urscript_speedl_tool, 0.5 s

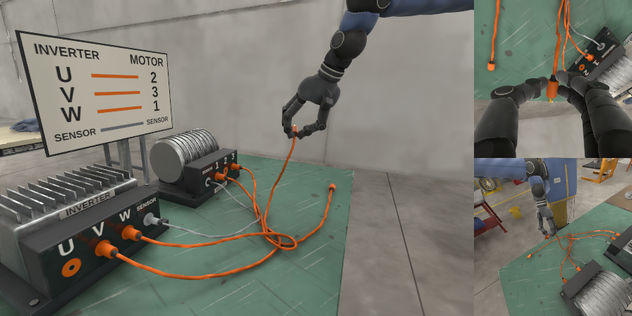R 180 136 709, -29 87 40, -95 -31 -3, 12, tips 0 -19 175, 15 13 178, -15 17 178. Base. Camera 389, 0 30 95, 100 -1 0

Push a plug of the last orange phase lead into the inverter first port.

speedl(in_tool([0.179, 0.175, -0.018, -0.15, 0.12, -0.40]), a=5)
rq_move(255)
set_thumb([0.000, 0.000, 0.000])
set_index([0.000, 0.000, 0.000])
set_middle([0.000, 0.000, 0.000])
set_base([0.000, 0.000, 0.000])
